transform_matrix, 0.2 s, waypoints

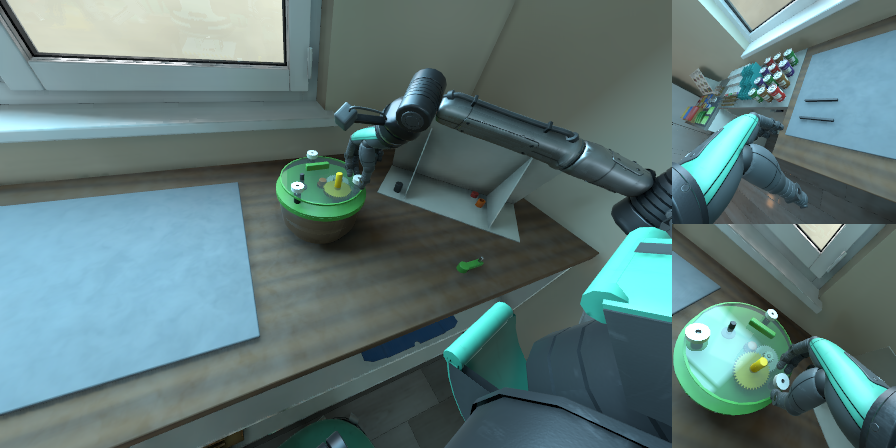R 488 -371 156, 1 -1 -100, 97 -26 1, 31, tips 15 24 124, 24 70 125, 7 70 125, -10 40 65, -22 39 59. L 389 428 212, 0 0 -100, -86 -51 0, 96, tips 15 12 123, 21 -106 124, 4 -106 125, -13 -107 122, -28 -104 102. Base. Head -35 35. Camera 160 -50 450, 54 -47 -70, -56 -82 12
right matrix: 0.261 0.965 0.007 0.488 0.965 -0.261 -0.014 -0.371 -0.012 0.011 -1.000 0.156; gripper: 0.031; thumb: 0.015 0.024 0.124; index: 0.024 0.070 0.125; middle: 0.007 0.070 0.125; ring: -0.010 0.040 0.065; little: -0.022 0.039 0.059
left matrix: 0.505 -0.863 0.000 0.389 -0.863 -0.505 -0.005 0.428 0.004 0.003 -1.000 0.212; gripper: 0.096; thumb: 0.015 0.012 0.123; index: 0.021 -0.106 0.124; middle: 0.004 -0.106 0.125; ring: -0.013 -0.107 0.122; little: -0.028 -0.104 0.102
base: 0.000 0.000 0.000
head: -0.605 0.610

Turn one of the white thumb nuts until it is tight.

right matrix: -0.188 0.982 0.019 0.487 0.982 0.188 0.007 -0.371 0.003 0.020 -1.000 0.157; gripper: 0.019; thumb: 0.015 0.033 0.124; index: 0.024 0.061 0.125; middle: 0.006 0.065 0.125; little: -0.021 0.040 0.060
left matrix: 0.503 -0.864 -0.003 0.389 -0.864 -0.503 -0.004 0.428 0.002 0.004 -1.000 0.212
